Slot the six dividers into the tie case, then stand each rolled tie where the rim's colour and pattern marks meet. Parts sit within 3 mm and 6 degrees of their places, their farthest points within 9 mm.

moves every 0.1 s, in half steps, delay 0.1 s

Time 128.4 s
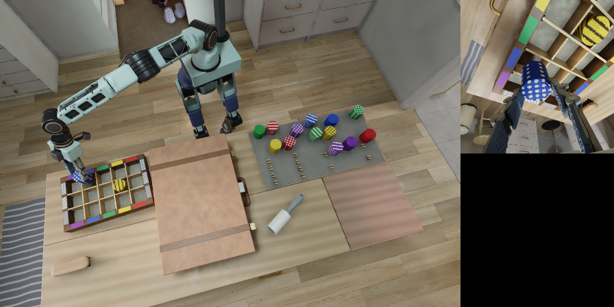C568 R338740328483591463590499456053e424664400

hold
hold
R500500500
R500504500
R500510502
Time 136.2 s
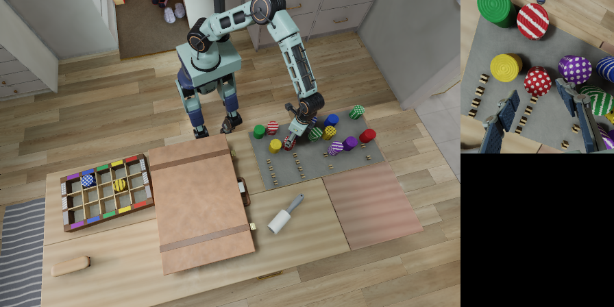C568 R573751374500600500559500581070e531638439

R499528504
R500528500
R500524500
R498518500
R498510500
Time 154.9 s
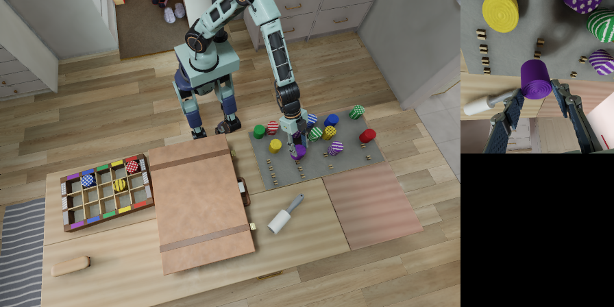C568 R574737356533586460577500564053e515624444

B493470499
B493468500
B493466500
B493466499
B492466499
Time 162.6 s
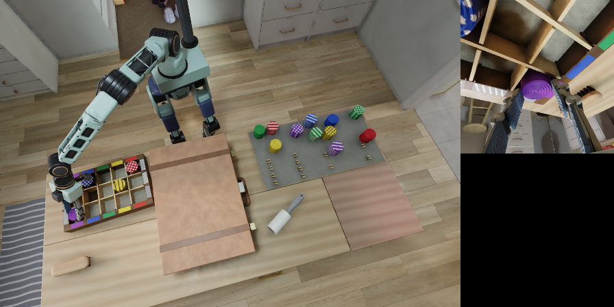C568 R333758290477585453590501456057e406664380

hold
R500492500
R500474500
R509458504500500498511
R534450515501496498500
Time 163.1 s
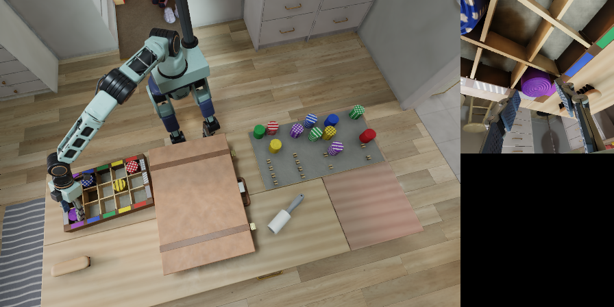C568 R333756290477585453590501456067e407663380

R559450523502494500500
R582452528502492500500
R594456534502490500500
R596460535502490500500e562432537
R596464535504490499500e560440539
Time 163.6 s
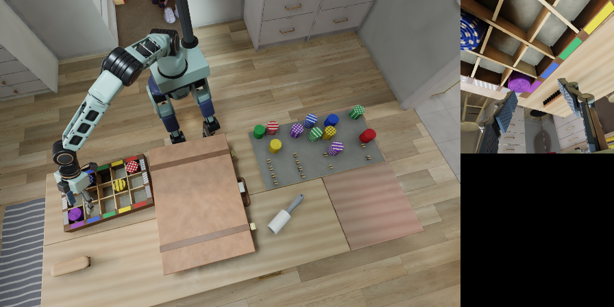C568 R350742296480586452592500462078e418645387

R598466535504488499500e555444543
R598466535504488499500e552448547
R598466533504488499500e550452548
R602466532504486499500e549456550
R602466532504486499500e545460553
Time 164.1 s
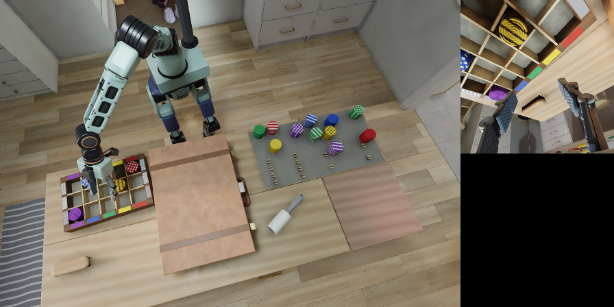C568 R377733305486587452596500472078e434629400

R602468532503486497500e541464554
R603468529503484497500
R603470527504484499500
R603472529504482499500
R601476530504482499500
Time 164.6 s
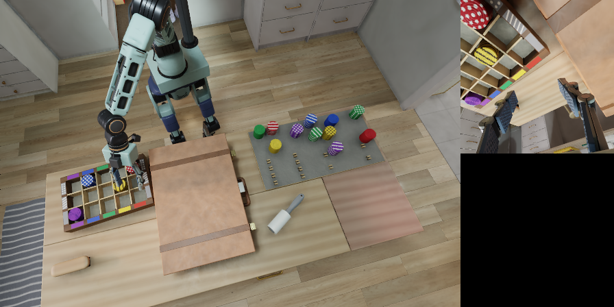C568 R405723313493588452599500486078e445619415

R601478530504482499500
R603482529504482499500
R604484531504480499500e522488542
R604486533504478501500
R605492535504480501500
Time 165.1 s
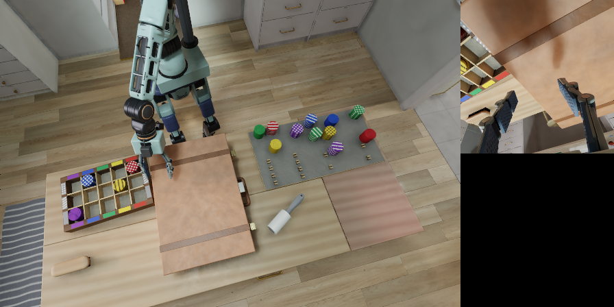C568 R434718322502589454600500504078e451613429

R605494537504478499500
R601498538504478499500
R602500540504478499500
R604502542504478499500
R600504542504478501500
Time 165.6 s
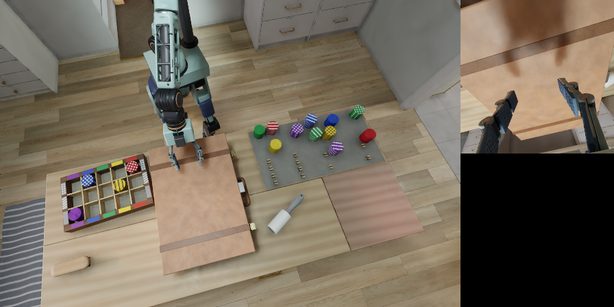C568 R463716332510590458597500524078e454611438

R599508545504478501500
R599510545502478500500e520502516
R599512547502478500500
R598514549504478501500
R594516550504478501500
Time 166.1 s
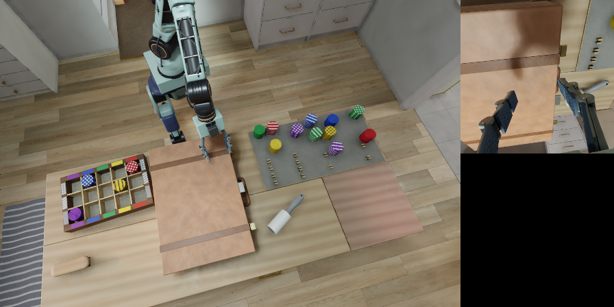C568 R491719344517592464590500544078e459611443

R594520550502480500500
R592522553502480500500
R593524556502480501500
R591524557502482501500e540516511
R592526559504482501500e542520513
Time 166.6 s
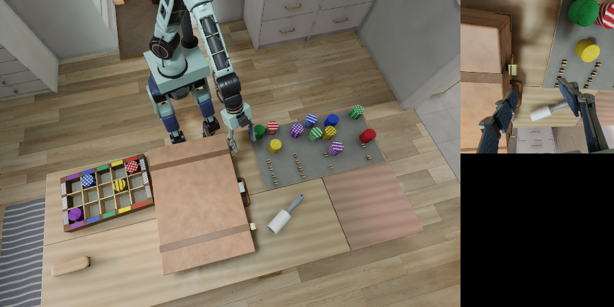C568 R517724358522593470580500560078e466614445

R591526557502482501500
R589528555502482501500
R591526557502484500500
R589526555502486500500
R589524557502484500500
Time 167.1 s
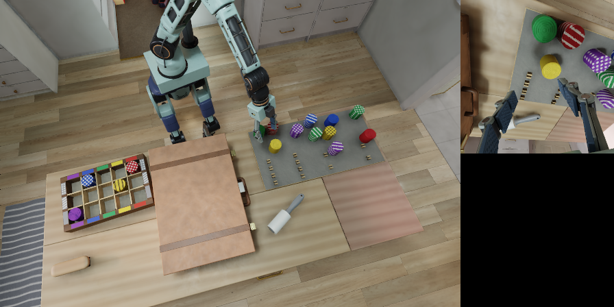C568 R542732373525594476569500572078e478620448

R591524557502486500500
R590522553500488500500e550538519
R593522554500488500500e550542521
R595522554500488500500e549544515
R592522553502488500500e548548512
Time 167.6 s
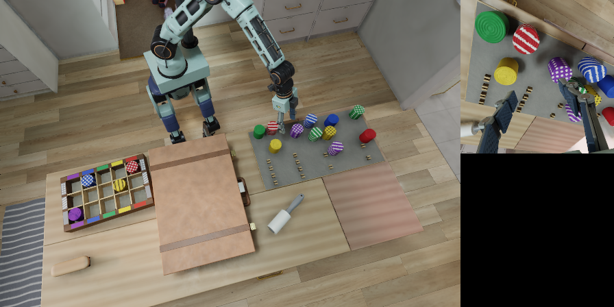C568 R568738388526595480559500580078e491630453

R594522552502488500500e547554510
R592522551500490500500
R589526549500490500500
R577528542502492500500
R551532527502494500500
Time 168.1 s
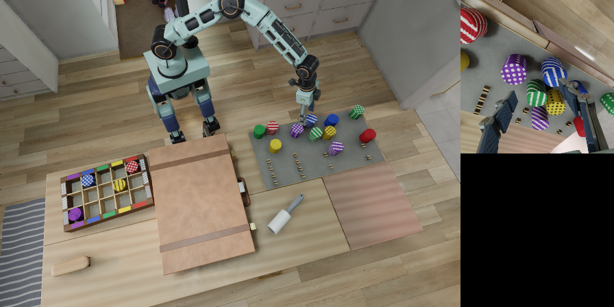C568 R594745402526595484551500586078e505646455

R527526512500496498500
R511514504
R502502501
hold
hold
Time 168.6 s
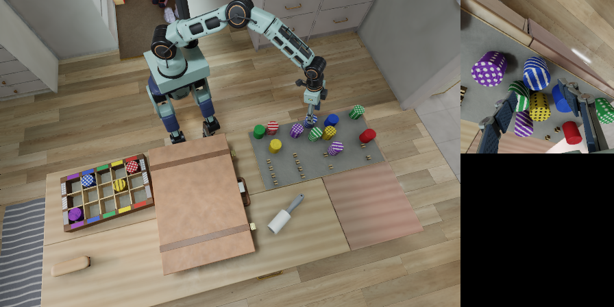C568 R601750406527595485548500588078e509653455

R500512502
R501524504
R501530504
R500530502
R500524498
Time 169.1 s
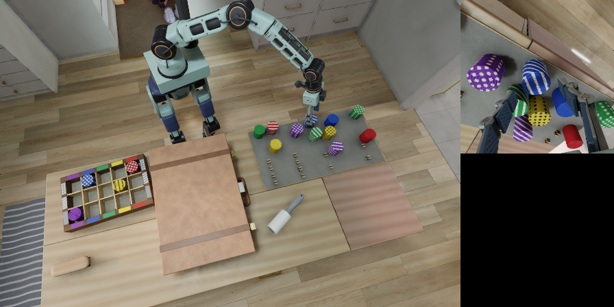C568 R602754407527595485548500588078e510655455

R500518498
hold
hold
hold
R500500500500500500471
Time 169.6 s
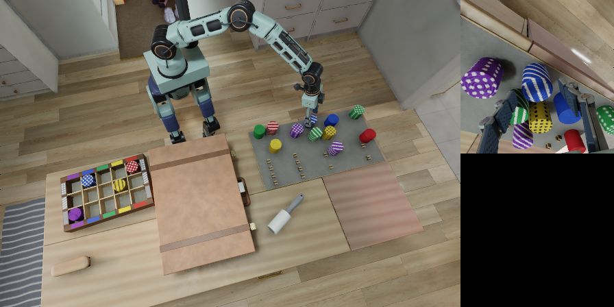C568 R602758407527595485548500588078e511657454

hold
hold
hold
hold
hold
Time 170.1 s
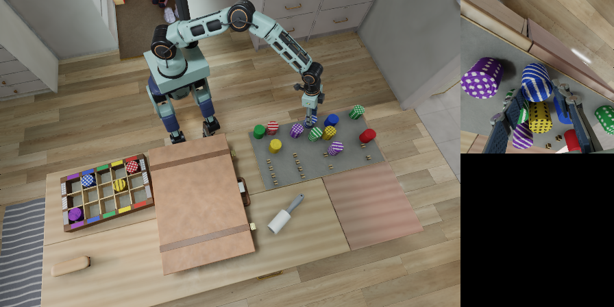C568 R602758407527595485548500588054e511657454

R500490500
R500470500500500500494
R500444500
R500424500
R488424494
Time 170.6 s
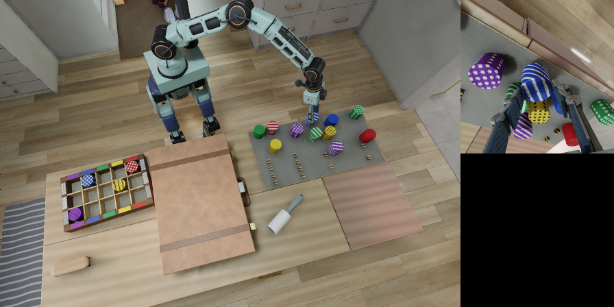C568 R602749407528595485548500588053e509654455

R466438485500504502500
R440456473500508502500e465446510
R420464463500510500500e457436508
R407470460500510500500e449434502
R402472457500510502500e446440498
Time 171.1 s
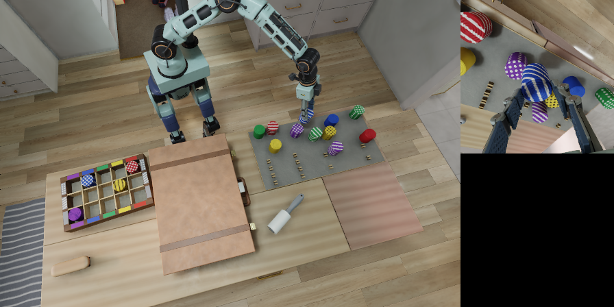C568 R587735401527595484553500585053e500639456

R401474455500512502500e448446496
R405474454500512502500e450452495
R406474456500512502500
R406474456500512502500
R403472453500514502500
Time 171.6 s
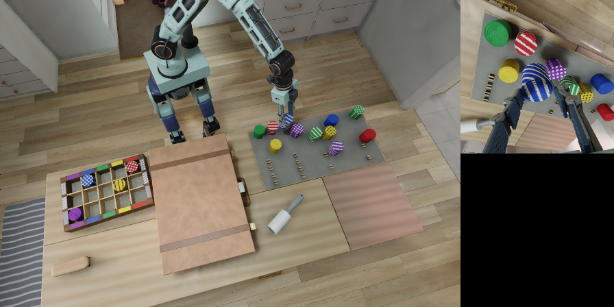C568 R560728389525595481562499579053e485624455

R405470452500516502500
R409470453500516502500
R407470452500516502500
R407470452500518502500e457478500
R407470454500518502500
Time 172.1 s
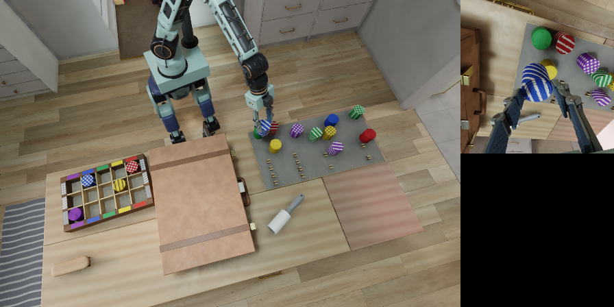C568 R534720376522595478573499569053e470614453

R407470454499518502500
R407472452498520500500
R405472452500522500500
R405474454500522502500
R404476457500522502500
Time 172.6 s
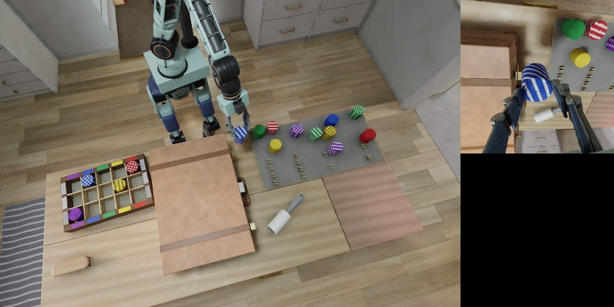C568 R507711363517595474585499553053e457609452

R404478459500522500500
R402482457500522500500e477494497
R400484458500522502500
R403488461499522502500
R399488462499524502500
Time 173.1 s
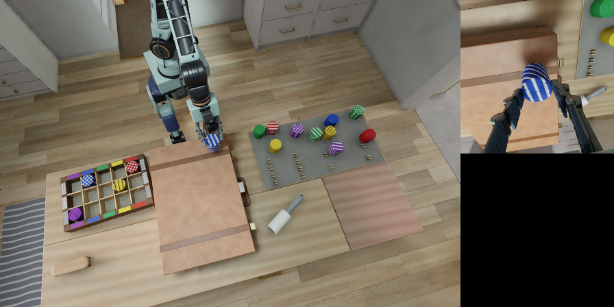C568 R480706352511595471594499535053e449607450

R397490462500524500500
R399494464500522500500
R399500464500522502500
R397502464499522502500e515508476
R398504466499522502500
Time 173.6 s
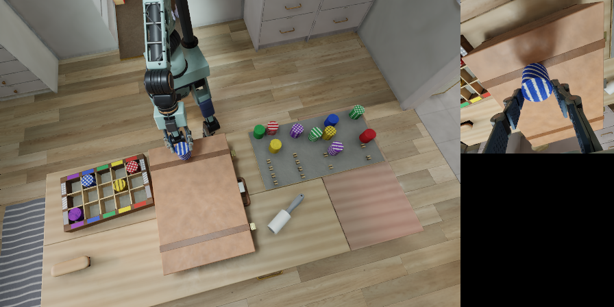C568 R451705343505595470599499514053e446607447

R396506467500522500500
R396512469500522500500
R396518469499520502500
R399520470499518502500
R397524471498520500500
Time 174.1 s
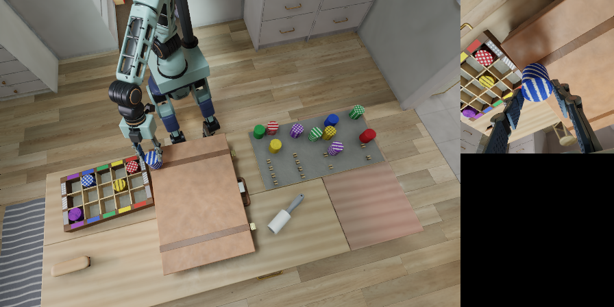C568 R422708334498595470600500494053e449610436

R397528471498518500500
R401530472498516500500e493528434
R401530474500516500500
R403532471500516502500
R401534472499514502500
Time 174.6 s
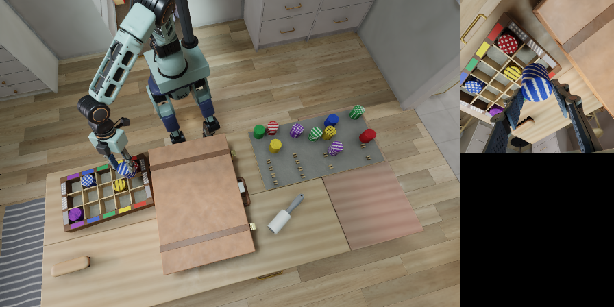C568 R394716327494595471597499478053e446618417

R403536471498514500500
R403536469498514500500
R402540467499512502500
R404540469499510502500e452552443
R407540470498510500500e449556446
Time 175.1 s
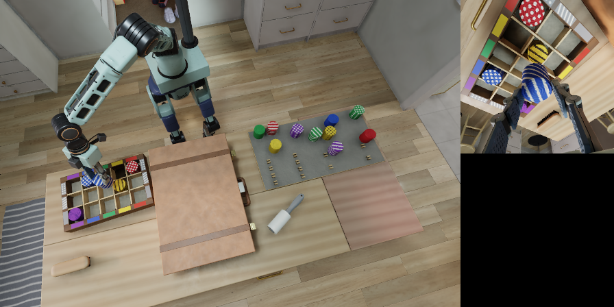C568 R367727319490595472594500466053e433630399

R409544470498512500500
R411548469499510502500
R429544475499508502500
R458540485498506500500
R482528492
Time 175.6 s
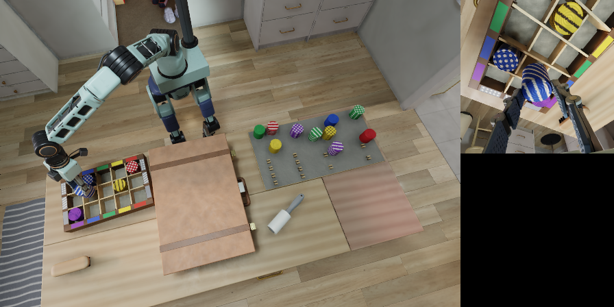C568 R344740312487595473590500457053e417646387

hold
hold
hold
hold
R498506500
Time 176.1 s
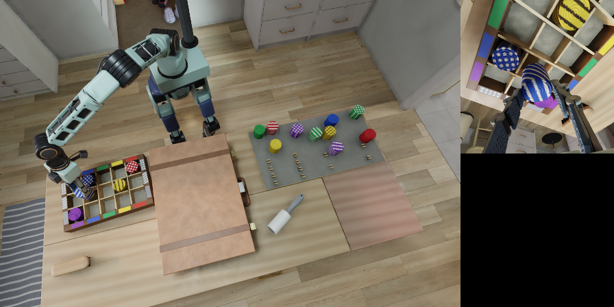C568 R343742311487595472590500457053e415649385

R498516500
R498528499
R500538500
R500546500
R500548500
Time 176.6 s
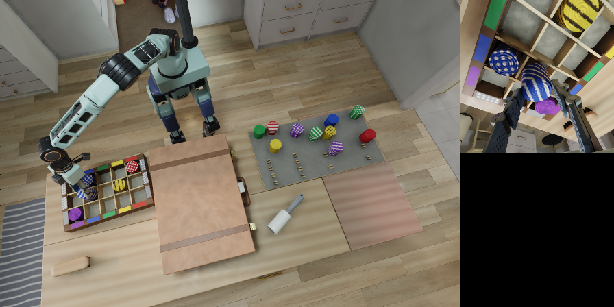C568 R342749311487595472590500457053e414651384

R500540500
R502532500
R500522500e504514493
R500514500e505510495
R500508500
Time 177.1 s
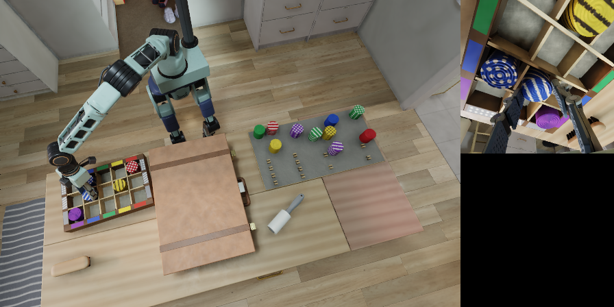C568 R342758311487595472590500457054e413656382

R502506500500500500500
hold
hold
R500500500
hold
hold
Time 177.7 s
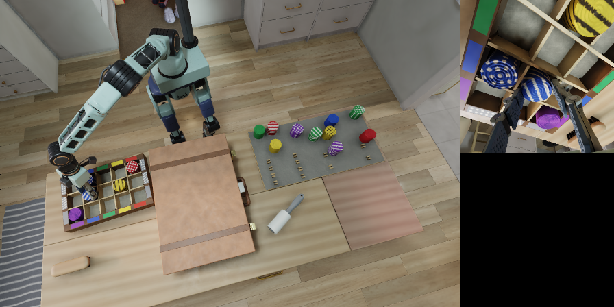C568 R342758311487595472590500457053e413656382

hold
R500502500500500500513
hold
hold
hold
R500492500
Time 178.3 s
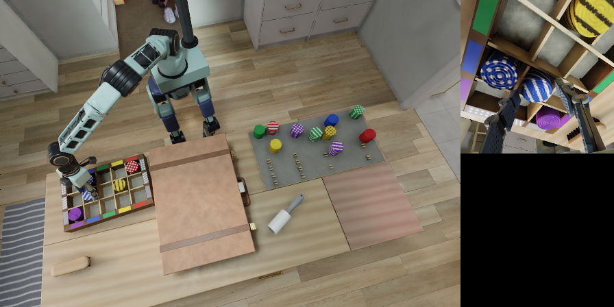C568 R342758311487595472590500457067e413656382

R502476500
R511460502500500500511
R533448509502498500500
R555442518502496500500
R575444524502494500500
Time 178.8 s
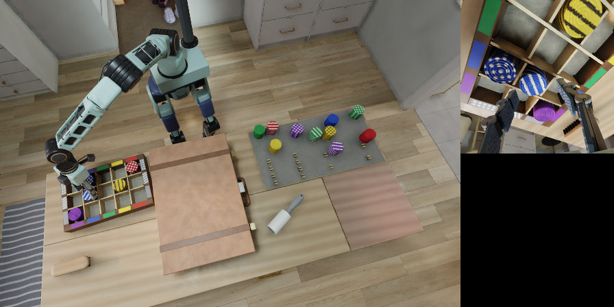C568 R345751312487595472590500457077e416650384

R588450527504492499500
R593454528504492499500e566448538
R595454527504492499500e565452540
R595456527503492497500e559456544
R595458527505490497500e554458547
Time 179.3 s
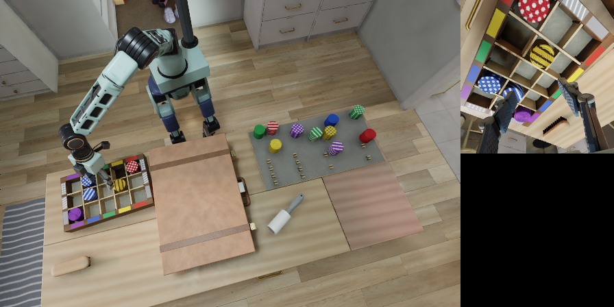C568 R369737319489596473593500464078e434634394

R595462529506490499500
R597464529506490499500
R599466528506490499500
R597468529506488499500
R599472528506486499500
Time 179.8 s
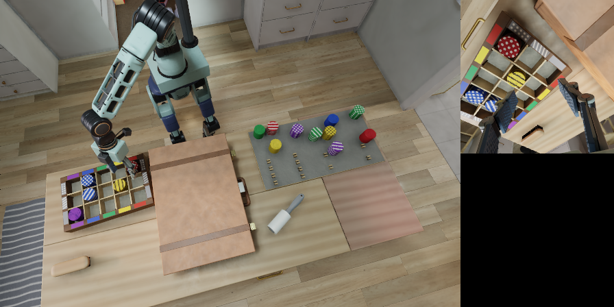C568 R396726326493597476596500472078e447623409

R599476530506486499500e535480552
R601482530506486499500
R603488529506486499500
R601492530506486499500
R601496530508486498500
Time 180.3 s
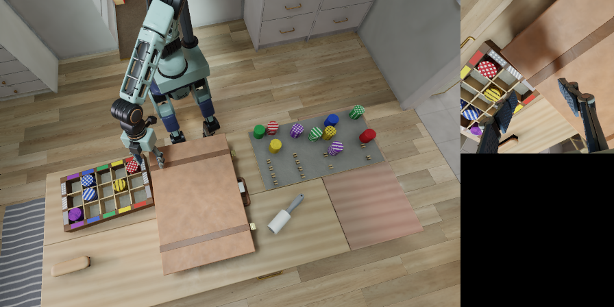C568 R424720334496598479599501485078e456617424

R601498530508486498500e524496531
R603500529506484499500e525498529
R602502532506484499500e523498528
R604502531506484499500e522502524
R601502528506484499500
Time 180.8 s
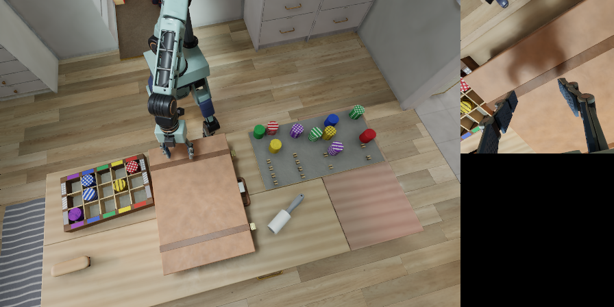C568 R452719342499599484600501499078e463615433

R601502530506484501500
R603500529506484501500
R601500530506486499500
R601500530506488499500
R601502530506486501500e538516512
